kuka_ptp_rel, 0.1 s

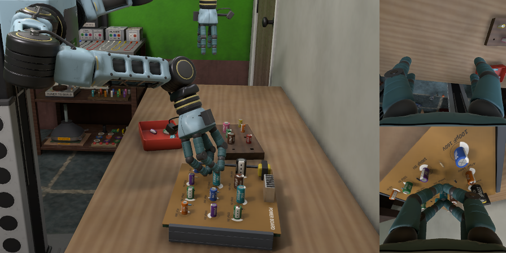R joints 74 82 -86 112 -126 74 173, 482 -459 75, 34 -36 -87, 72 69 0, 0, tips 19 -6 131, 19 7 131, -19 8 131, -19 -5 131. L joints 107 34 -96 77 -77 97 -47, 542 178 232, 0 0 -100, 0 -100 0, 112, tips 19 66 131, 19 -66 131, -19 -66 131, -19 66 131. Torso joints 631. Base. Camera 359 -1288 480, 8 93 -35, 100 -8 2

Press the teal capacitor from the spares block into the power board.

R: PTP_REL {A1 -2.15, A2 -0.09, A3 2.18, A4 -0.05, A5 -0.25, A6 0.13, A7 -0.11}
R: SET_index({index_x 0.0, index_y 1.1, index_z -0.2})
R: SET_ring({ring_x 0.0, ring_y -1.0, ring_z 0.0})
L: PTP_REL {A1 -0.07, A2 0.03, A3 -0.03, A4 0.05, A5 -0.04, A6 -0.09, A7 0.01}
